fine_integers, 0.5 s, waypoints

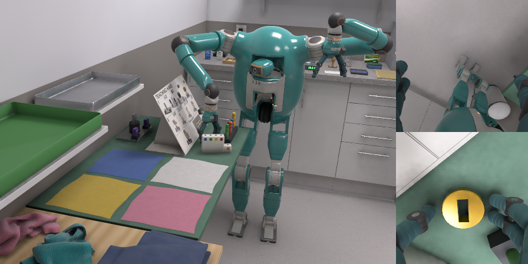R 461 -221 18, 1 -2 -100, -84 54 -2, 65, tips 0 -42 145, 12 41 146, -12 41 146. L 340 296 353, 0 0 -100, 50 -87 0, 126, tips 0 75 145, 12 -74 147, -12 -74 147. Base. Camera 2300 161 776, -91 -22 -36, -24 97 3
46107,-22137,1824,-15009,27570,-326,6548,0,-4191,14537,1152,4083,14627,-1151,4051,14605,33994,29623,35344,-30308,-8117,17,12610,0,7514,14544,1152,-7404,14656,-1151,-7404,14655,0,0,0

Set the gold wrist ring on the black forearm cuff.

46123,-22139,1838,-15003,27564,-330,4971,0,-3338,14541,1151,3255,14629,-1151,3228,14608,33990,29620,35345,-30308,-8116,17,12610,0,7514,14544,1151,-7403,14656,-1152,-7404,14655,0,4,-1
